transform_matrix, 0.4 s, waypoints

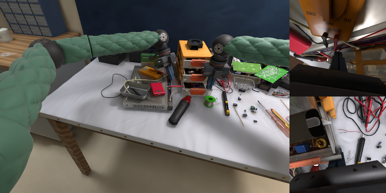R 815 -117 798, 0 0 -100, 21 -98 0, 2. L 836 77 806, -25 -43 -86, 89 -46 -3, 1. Camera 145 24 1232, 74 22 -64, 28 -96 0
right matrix: 0.977 0.212 -0.001 0.815 0.212 -0.977 0.001 -0.117 -0.001 -0.001 -1.000 0.798; gripper: 0.002
left matrix: 0.383 0.888 -0.254 0.836 0.775 -0.459 -0.434 0.077 -0.502 -0.031 -0.864 0.806; gripper: 0.001

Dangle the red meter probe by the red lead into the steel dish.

right matrix: 0.982 0.190 -0.001 0.812 0.190 -0.982 0.000 -0.110 -0.001 0.000 -1.000 0.797; gripper: 0.000
left matrix: 0.383 0.888 -0.254 0.835 0.775 -0.459 -0.434 0.076 -0.502 -0.030 -0.864 0.806; gripper: 0.000
